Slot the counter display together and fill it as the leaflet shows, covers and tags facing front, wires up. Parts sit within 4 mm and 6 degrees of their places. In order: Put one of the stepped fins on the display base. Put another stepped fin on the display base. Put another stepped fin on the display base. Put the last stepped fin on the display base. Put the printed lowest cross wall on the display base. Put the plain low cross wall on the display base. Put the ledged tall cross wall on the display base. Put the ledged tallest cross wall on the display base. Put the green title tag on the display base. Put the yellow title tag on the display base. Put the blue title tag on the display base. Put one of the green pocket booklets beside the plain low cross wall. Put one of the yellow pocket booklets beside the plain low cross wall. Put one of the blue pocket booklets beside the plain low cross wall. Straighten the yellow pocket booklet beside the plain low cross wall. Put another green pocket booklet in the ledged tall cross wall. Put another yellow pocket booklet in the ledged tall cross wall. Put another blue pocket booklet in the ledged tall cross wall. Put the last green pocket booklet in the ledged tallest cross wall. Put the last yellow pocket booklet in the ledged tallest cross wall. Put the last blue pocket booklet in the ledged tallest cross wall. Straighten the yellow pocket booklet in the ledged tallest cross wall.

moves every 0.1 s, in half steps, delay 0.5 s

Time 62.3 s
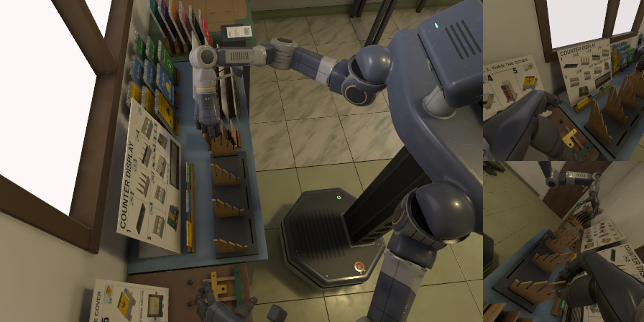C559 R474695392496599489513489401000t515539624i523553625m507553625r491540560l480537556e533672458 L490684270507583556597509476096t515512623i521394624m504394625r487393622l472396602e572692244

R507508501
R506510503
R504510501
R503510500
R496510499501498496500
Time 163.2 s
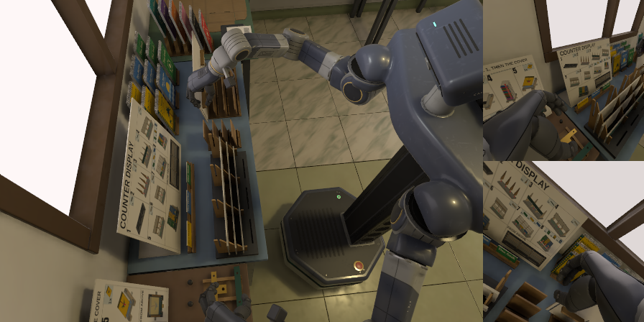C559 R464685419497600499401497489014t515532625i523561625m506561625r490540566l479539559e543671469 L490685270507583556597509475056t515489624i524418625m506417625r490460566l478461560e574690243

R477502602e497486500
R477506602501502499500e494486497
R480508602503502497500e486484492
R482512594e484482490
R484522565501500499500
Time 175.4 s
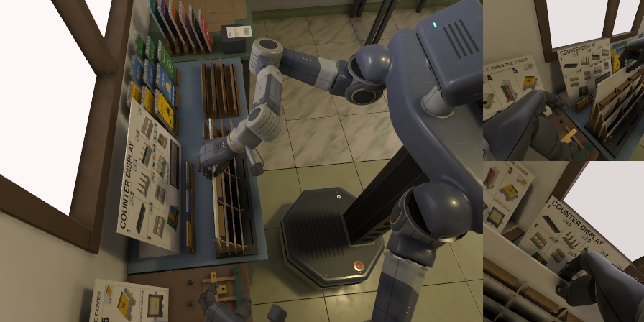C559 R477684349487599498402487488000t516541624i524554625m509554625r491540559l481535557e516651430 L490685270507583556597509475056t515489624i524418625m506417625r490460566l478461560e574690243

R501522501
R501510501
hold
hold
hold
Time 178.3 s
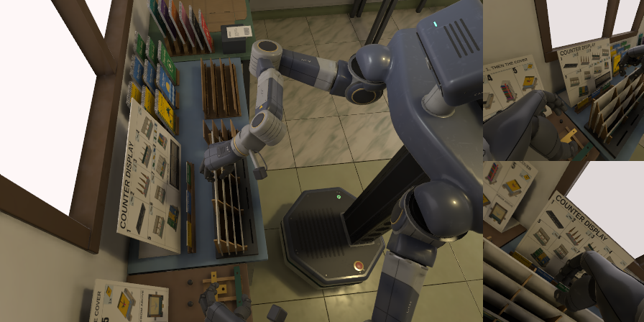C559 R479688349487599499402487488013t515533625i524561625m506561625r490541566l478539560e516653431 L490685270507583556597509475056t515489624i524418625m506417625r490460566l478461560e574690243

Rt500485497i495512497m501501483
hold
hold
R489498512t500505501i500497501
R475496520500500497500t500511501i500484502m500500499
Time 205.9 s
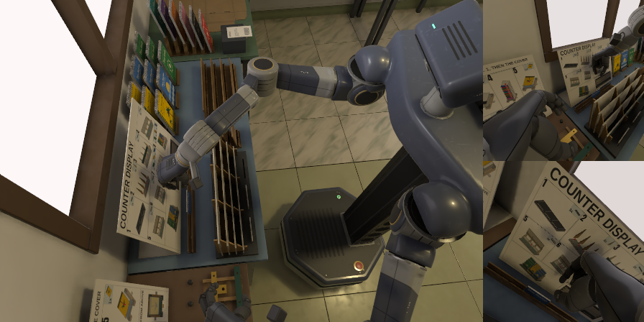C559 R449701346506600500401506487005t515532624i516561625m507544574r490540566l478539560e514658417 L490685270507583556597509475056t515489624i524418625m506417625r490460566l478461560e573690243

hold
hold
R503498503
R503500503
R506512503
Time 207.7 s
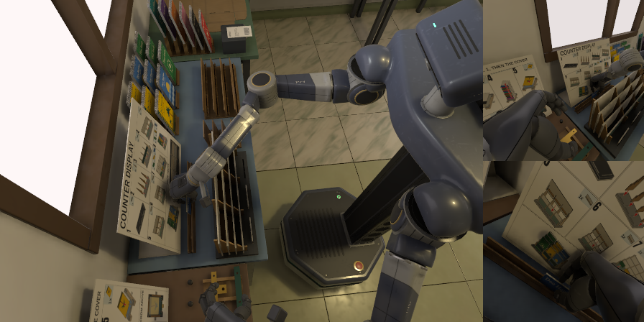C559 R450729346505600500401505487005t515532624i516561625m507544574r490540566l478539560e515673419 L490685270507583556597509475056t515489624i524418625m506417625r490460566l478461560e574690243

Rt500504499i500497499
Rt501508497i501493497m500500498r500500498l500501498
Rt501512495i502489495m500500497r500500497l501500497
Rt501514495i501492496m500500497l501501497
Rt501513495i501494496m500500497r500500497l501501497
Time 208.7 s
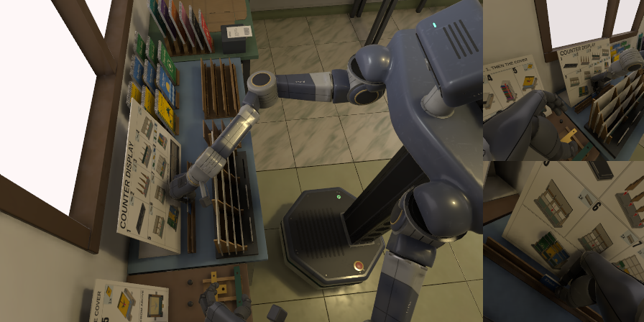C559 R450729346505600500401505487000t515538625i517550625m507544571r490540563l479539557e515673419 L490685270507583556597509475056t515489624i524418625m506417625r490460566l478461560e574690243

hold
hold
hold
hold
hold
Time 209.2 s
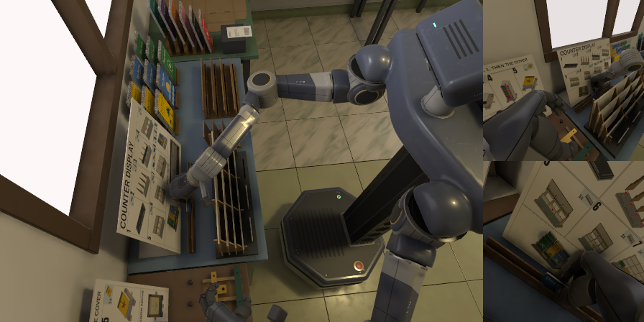C559 R451729346505600500401505487000t515540624i517553625m507544569r490540562l480538556e515673419 L490685270507583556597509475056t515489624i524418625m506417625r490460566l478461560e574690243

R499476501
R494448500
R496420502e494460497
R500402503e493446496
R503394503e496448496
R503392503e496450493
R506394506e500446494
R517398511
R540416527501500501500
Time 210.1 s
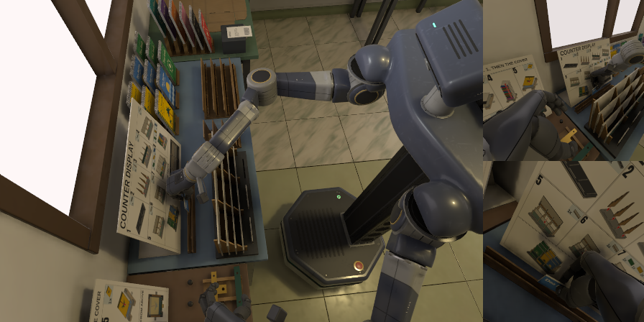C559 R449719346505600500401505487000t515540624i517553625m507544569r490540562l480538556e514668419 L490685270507583556597509475056t515489624i524418625m506417625r490460566l478461560e574690243

R562438545502500504500
R579466556e519484576
R588488562500500503500
R591498565502500504500
R590502562502500504500e530506576
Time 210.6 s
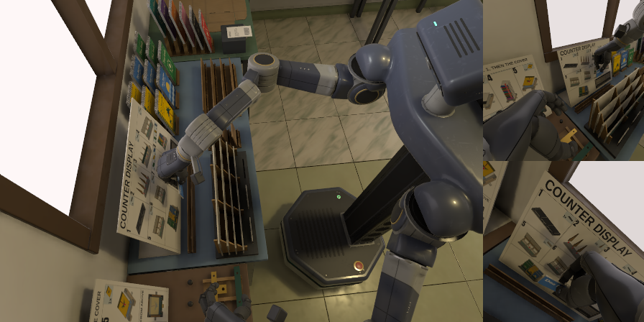C559 R451690347505600500401505487000t515540624i517553625m507544569r490540562l480538556e514653419 L490685270507583556597509475056t515489624i524418625m506417625r490460566l478461560e574690243

R590512559502500504500e534506574
R589524557502500507500e537510569
R583546552504500510500
R575566544505500513500
R563582533503498514500
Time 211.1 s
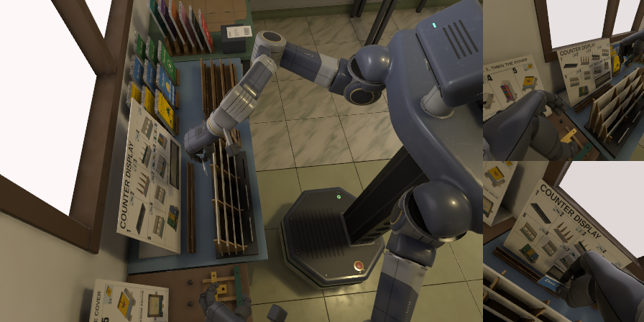C559 R471681362500600501401500487000t515540624i517553625m507544569r490540562l480538556e519650439 L490685270507583556597509475056t515489624i524418625m506417625r490460566l478461560e574690243

R553588526505500515500e519540526 Le497498500
R541588520505504513500e509536511 Le497498500
R529584514502506510500e503542500
R510576507500512506500e493540487
R496568502500516503500
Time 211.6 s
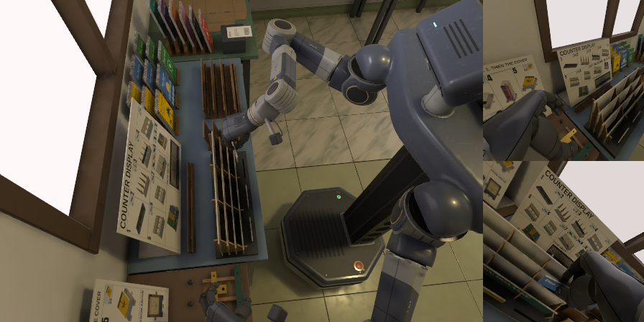C559 R493691376490599503401491487000t515540624i517553625m507544569r490540562l480538556e529654456 L490685270507583556597509475056t515489624i524418625m506417625r490460566l478461560e574690243

R489558500500516500500
R489546500500514500500
R494524500500508500500
R501506501
hold
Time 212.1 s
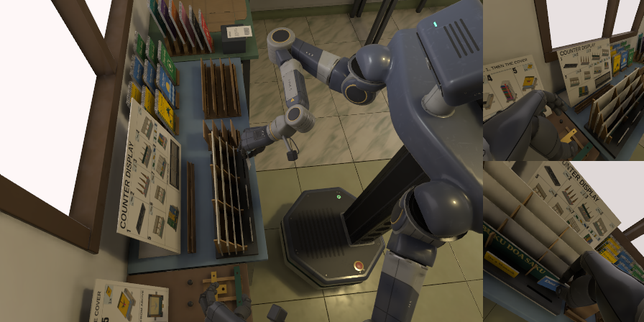C559 R502714381480598506402480491000t515540624i517553625m507544569r490540562l480538556e531666459 L490685270507583556597509475056t515489624i524418625m506417625r490460566l478461560e574690243

hold
R499502501501504496500
R497504500503508491500
R497506500
R500506500501502499500
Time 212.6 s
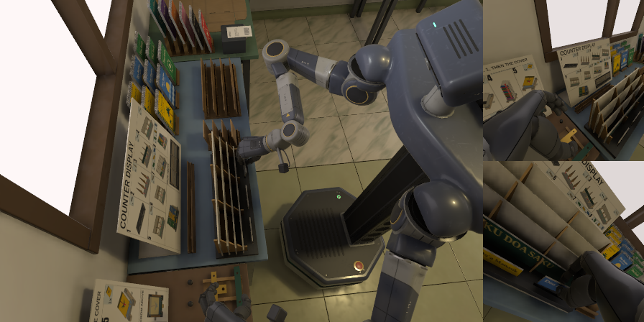C559 R499724381480598508402480501000t515540624i517553625m507544569r490540562l480538556e529672455 L490685270507583556597509475056t515489624i524418625m506417625r490460566l478461560e574690243

hold
hold
hold
R501502501
R503504500e497496497
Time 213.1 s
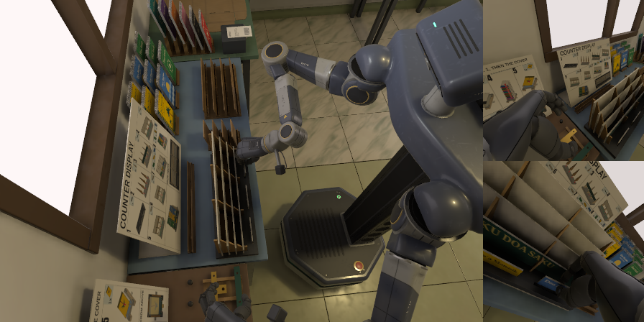C559 R499725381484598510401484504000t515540624i517553625m507544569r490540562l480538556e528673453 L490685270507583556597509475056t515489624i524418625m506417625r490460566l478461560e574690243

R504506498
R503508497
R503510497
R503510497
R500510503493500502500
R500512508486500503500
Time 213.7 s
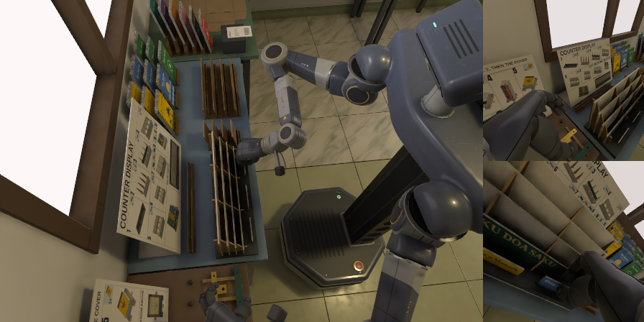C559 R499726381485598510401484504000t515540624i517553625m507544569r490540562l480538556e527673452 L490685270507583556597509475056t515489624i524418625m506417625r490460566l478461560e574690243

R500512508486498506500
R500508506490498510500
R500504503
hold
hold
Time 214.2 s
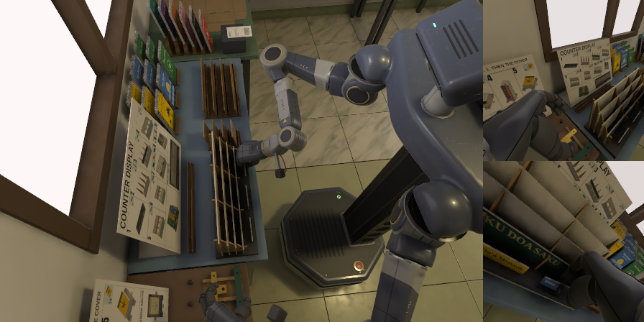C559 R499729380484598509401484504000t514540624i517553625m507544569r490540562l480538556e528675452 L490685270507583556597509475056t515489624i524418625m506417625r490460566l478461560e573690243

hold
Rt501507498i501492497l500499501
Rt500502499i500497499l500499500
Rt500499500i500501500l500501500
Rt500498500i500502500l500501500
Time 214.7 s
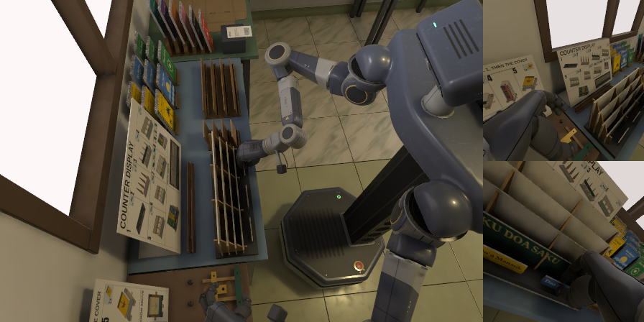C559 R499731381479598501402479505000t514540624i517553625m507544569r490540562l480538556e532677457 L490685270507583556597509475056t515489624i524418625m506417625r490460566l478461560e573690243

Rt500497500i500503500
Rt500496500i499504500l501500500
Rt501494500i499505500m500500502r500500502l500500501
Rt501493500m500499503
Rt501493501m500499503r500500503l500501502
Ri500502500m500500502
R503498503m500500502r500500502
R504482501t501495501l500500501
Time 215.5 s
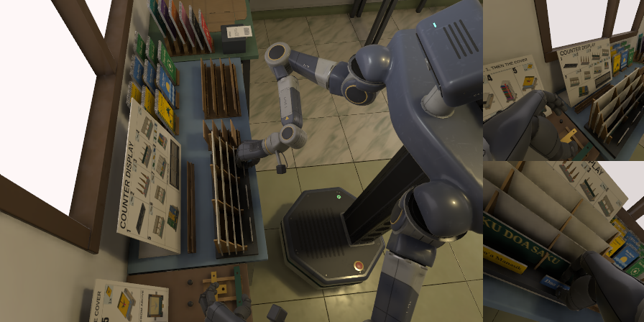C559 R499731381479598501402479505000t514537624i516557625m507544569r490540561l479538557e532677457 L490685270507583556597509475056t515489624i524418625m506417625r490460566l478461560e573690243

R504464501t500497501r500500501l500500501e496480502
R510446501t500502500e493470502
R514436503e494470503
R516444501e494478500
R513460501
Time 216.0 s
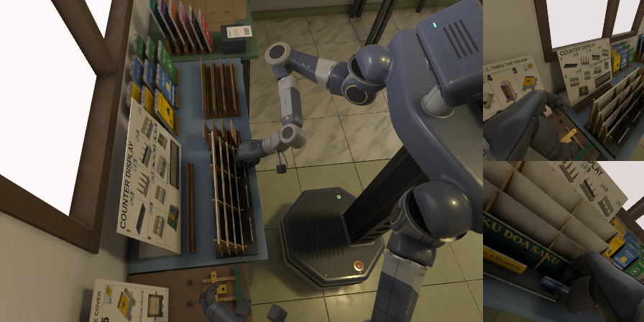C559 R499730381479598501402479505006t515531624i516561625m507543574r490540565l479539559e532677457 L490685270507583556597509475056t515489624i524418625m506417625r490460566l478461560e573690243

R506478503
hold
hold
hold
hold
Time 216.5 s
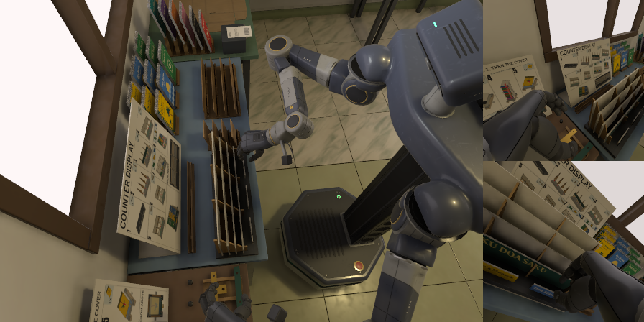C559 R501716381479598501402479505005t515532624i516561625m507543574r490540566l479539560e531670457 L490685270507583556597509475056t515489624i524418625m506417625r490460566l478461560e574690243

hold
R503496500 L501494501
R503488500e500488500 L501486501e497486500
R501478501e501476501 L503476503e499476501
R501470501e501468501 L503470503e500470500
R503464503e501464501 L501464501e497464500
R501456501e500460500 L501456501e497458500
R501448501e500456500 L501448501e496452499
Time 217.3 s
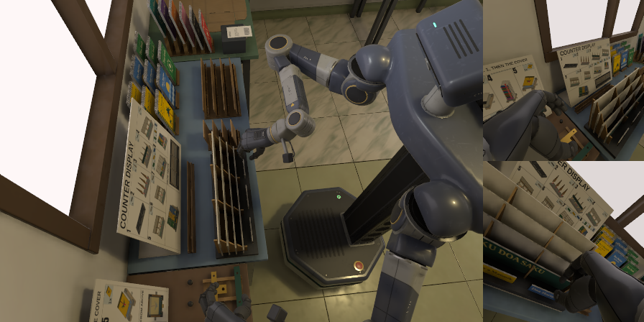C559 R502714381479598501402479505005t515532624i516561625m507543574r490540566l479539560e530670457 L490684270507583556597509475056t515489624i524418625m506417625r490460566l478461560e573690243

R501448501e500456500 L503448500e496452499
R503454500e500456500 L504454501e497456500
R503456500e500456500 L503456503e497456500
R501458501e501458501 L501456501e497456500
R501458501e501458501 L501456501e497456500
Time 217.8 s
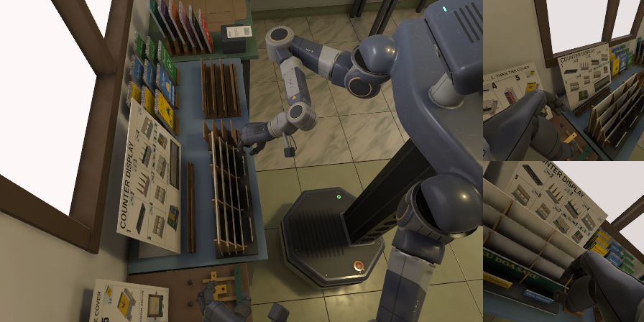C559 R502706381479598501402479505005t515532624i516561625m507543574r490540566l479539560e530661457 L490675270507583556597509475056t515489624i524418625m506417625r490460566l478461560e573681243

R501458501e501458501 L501456501e497456500
R501456501e500456500 L503454503e497456500
R501458501e501458501 L503458503e497458500
R501458501e501458501 L501458501e497458500
R503458503e501460501 L501458501e497458500
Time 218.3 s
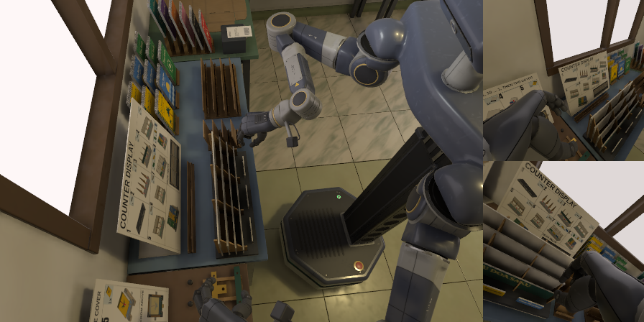C559 R502693381479598501402479505005t515532624i516561625m507543574r490540566l479539560e530648457 L490662270507583556597509475056t515489624i524418625m506417625r490460566l478461560e573669243

R503456503e500460500 L503456503e497458500
R503458500e500460500 L503458503e497460500
R503462500e500462500 L503460500e499460501
R501460501e501460501 L501458501e499458501
R501458501e501456501 L501456501e497456500
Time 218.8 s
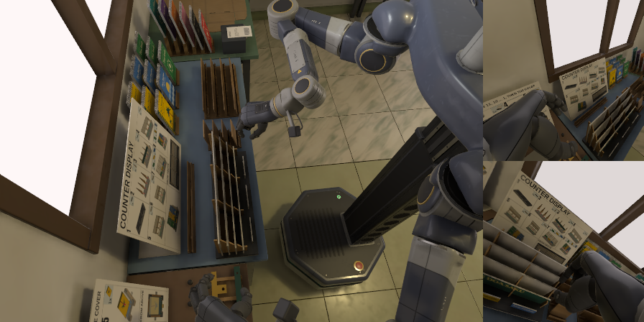C559 R502681381479598501402479505005t515532624i516561625m507543574r490540566l479539560e530637457 L490651270507583556597509475056t515489624i524418625m506417625r490460566l478461560e573657243

R501456501e500456500 L503456503e497458500
R501458501e500460500 L503458503e497460500
R503460503e501462501 L503458503e497460500
R503462503e501462501 L501460501e497460500
R503462500e500462500 L501462501e499462501
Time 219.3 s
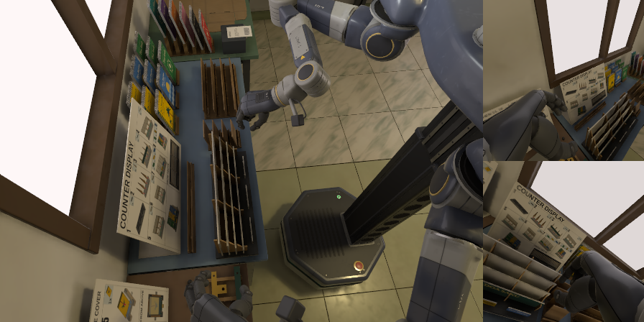C559 R502670381479598501402479505005t515532624i516561625m507543574r490540566l479539560e530626457 L490639270507583556597509475056t515489624i524418625m506417625r490460566l478461560e573646243

R503460500e500460500 L503460503e499460501
R501456501e501458501 L504456501e499456501
R503456503e501456501 L503456500e497456500
R503460503e501458501 L501460501e497458500
R501466501e501462501 L503466503e499462501
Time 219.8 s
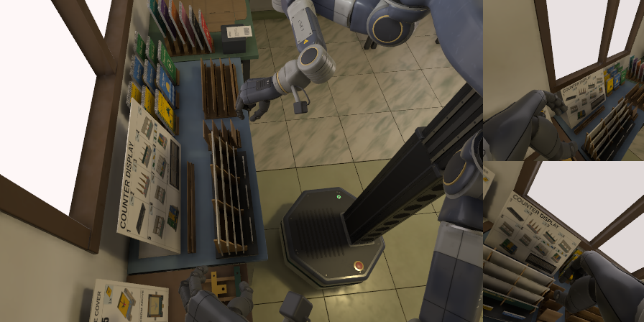C559 R502659381479598501402479505005t515532624i516561625m507543574r490540566l479539560e530614457 L490628270507583556597509475056t515489624i524418625m506417625r490460566l478461560e573634243

R501476501e500470500 L503474503e500470503
R501484501e500482500 L503484503e499482501
Re500494500 L501492501
hold
hold
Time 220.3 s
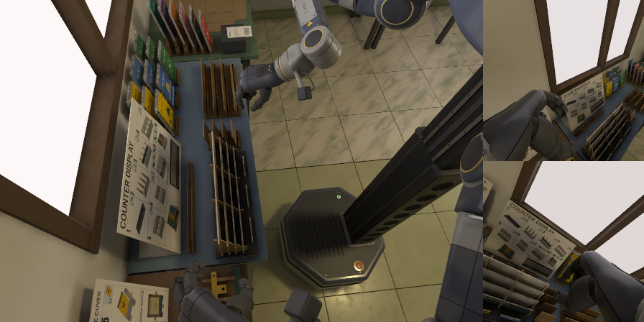C559 R502647381479598501402479505005t515532624i516561625m507543574r490540566l479539560e530603457 L490617270507583556597509475056t515489624i524418625m506417625r490460566l478461560e573623243

hold
R504498501
B499496506
B497488517
B496478530
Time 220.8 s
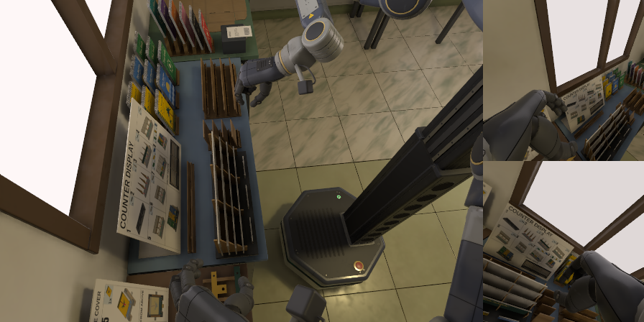C559 R502644381479598501402479505005t515532624i516561625m507543574r490540566l479539560e530599457 L490614270507583556597509475056t515489624i524418625m506417625r490460566l478461560e574619243

B494470541
L505494513 B493462552
B492456561
B492451568
B492448572
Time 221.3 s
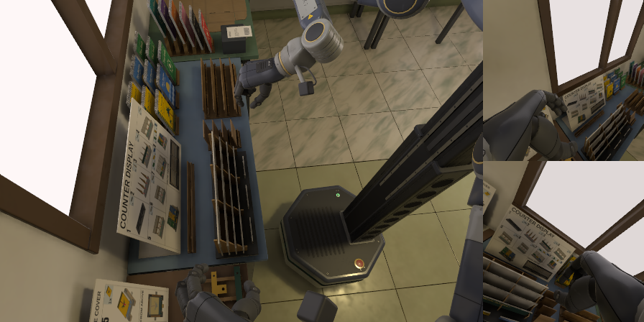C559 R501644379479598501402479501005t515532624i516561625m507543574r490540566l479539560e528599458 L493614268505582556597509479056t515489624i524418625m506417625r490460566l478461560e577619245

B492446575
B492446575
B491447573
B492450569
B492455562
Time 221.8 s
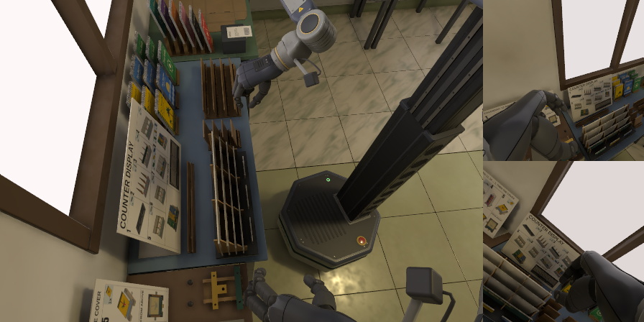C559 R501644379479598496404479480005t515532624i516561625m507543574r490540566l479539560e511599460 L517613269492583556600509501056t515489624i524418625m506417625r490460566l478461560e602619261

B493462553
B494469543
B496477533
B497486520
hold
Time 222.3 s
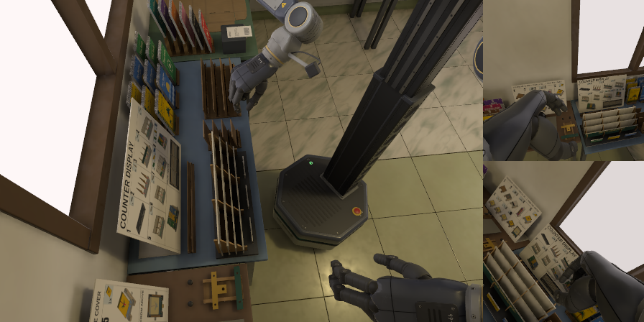C559 R499644376481598491413479454005t515532624i516561625m507543574r490540566l479539560e487599456 L545613275477583551596509528056t515489624i524418625m506417625r490460566l478461560e629619291

hold
hold
hold
hold
hold
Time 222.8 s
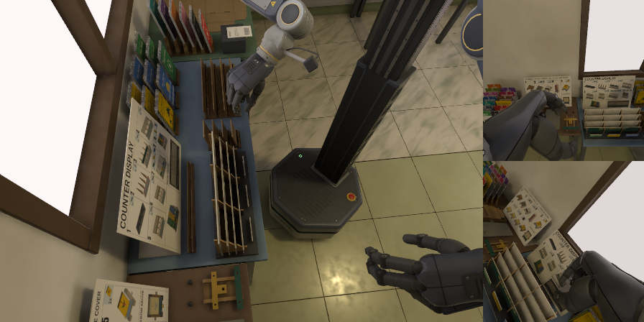C559 R498644375483598488420479444005t515532624i516561625m507543574r490540566l479539560e475599452 L557613280471583548591509540056t515489624i524418625m506417625r490460566l478461560e640619310

Re501510501
Re510544504
Re519580509
Re529594511
Re536594506
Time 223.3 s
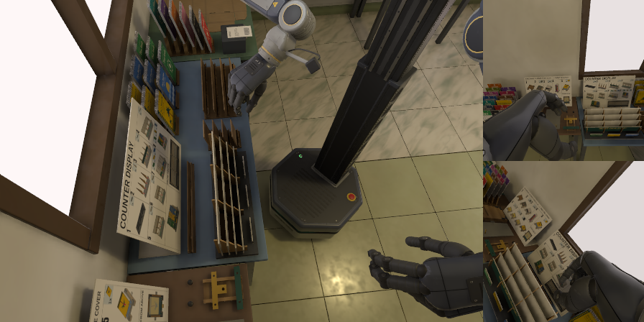C559 R499644374483598488420479444005t515532624i516561625m507543574r490540566l479539560e475599452 L558614280471583548591509540056t515489624i524418625m506417625r490460566l478461560e640619310

Re541590503
Re547586500
Re551580496
Re554574493
Re558570492
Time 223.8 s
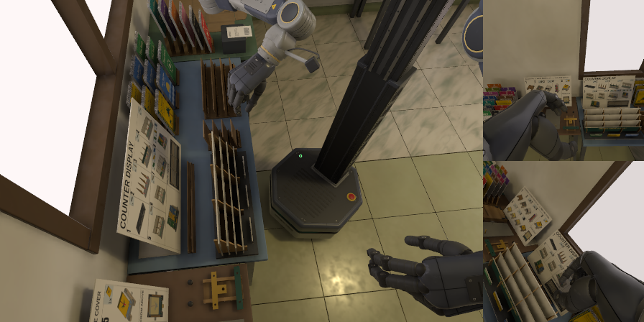C559 R499644374483598488420479444005t515532624i516561625m507543574r490540566l479539560e478613454 L557613280471583548591509540056t515489624i524418625m506417625r490460566l478461560e640619310

Re563564489
Re565560487
Re568554484
Re568546484
Re566540483
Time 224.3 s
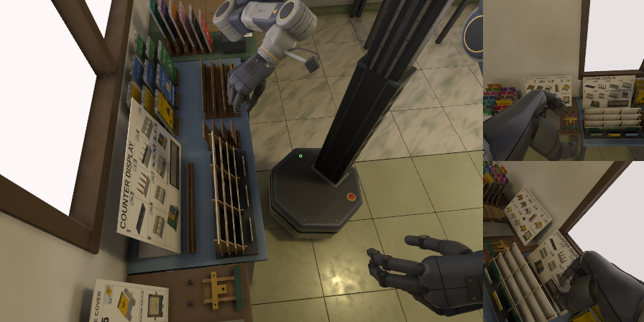C559 R499644374483598488420479444005t515532624i516561625m507543574r490540566l479539560e491636454 L557614280471583548591509540056t515489624i524418625m506417625r490460566l478461560e640619310

Re563534483
R500500503e560528483
Re555522483
Re551518485
Re541514486
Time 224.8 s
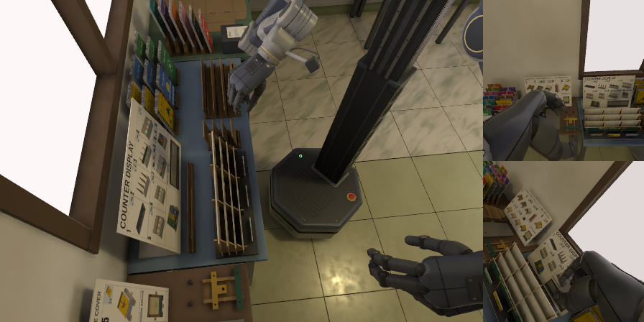C559 R499644374483598488420479444005t515532624i516561625m507543574r490540566l479539560e509652450 L557613280471583548591509540056t515489624i524418625m506417625r490460566l478461560e640619310

R499500504
hold
hold
hold
R485504524500504500500t499497500i499504500
